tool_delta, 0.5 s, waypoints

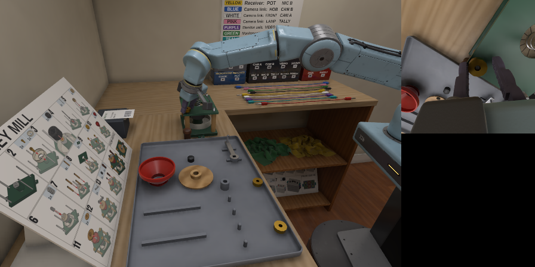R -55 334 742, -28 94 21, 59 0 80, 36. Camera 451, 0 50 86, 100 0 0

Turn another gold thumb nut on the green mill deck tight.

R489504495536500407500
